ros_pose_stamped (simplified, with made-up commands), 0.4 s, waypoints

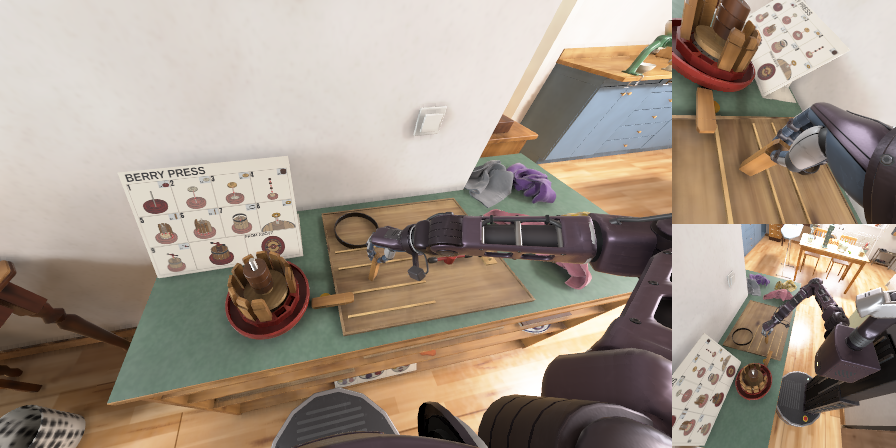R 426 -178 913, 9 8 -99, 75 65 12, 5, tips 13 30 104, 20 47 106, 5 48 105, -9 34 53, -18 33 48. Base. Camera 129 -18 1387, 67 -13 -74, -19 -98 0
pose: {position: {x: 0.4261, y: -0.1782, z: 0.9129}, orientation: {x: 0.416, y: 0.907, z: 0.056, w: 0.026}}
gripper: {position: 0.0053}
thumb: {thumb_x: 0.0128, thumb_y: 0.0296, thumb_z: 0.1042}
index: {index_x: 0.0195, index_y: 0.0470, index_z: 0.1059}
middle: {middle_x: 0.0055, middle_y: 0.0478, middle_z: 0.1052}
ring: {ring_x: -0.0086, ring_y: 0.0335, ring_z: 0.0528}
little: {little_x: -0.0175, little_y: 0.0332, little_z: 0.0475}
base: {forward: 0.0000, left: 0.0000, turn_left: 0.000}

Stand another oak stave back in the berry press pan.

pose: {position: {x: 0.4264, y: -0.1784, z: 0.9407}, orientation: {x: 0.416, y: 0.907, z: 0.056, w: 0.027}}
gripper: {position: 0.0000}
thumb: {thumb_x: 0.0138, thumb_y: 0.0444, thumb_z: 0.0992}
index: {index_x: 0.0181, index_y: 0.0380, index_z: 0.1026}
middle: {middle_x: 0.0050, middle_y: 0.0409, middle_z: 0.1022}
ring: {ring_x: -0.0085, ring_y: 0.0334, ring_z: 0.0496}
little: {little_x: -0.0176, little_y: 0.0332, little_z: 0.0445}
base: {forward: 0.0000, left: -0.0001, turn_left: 0.000}
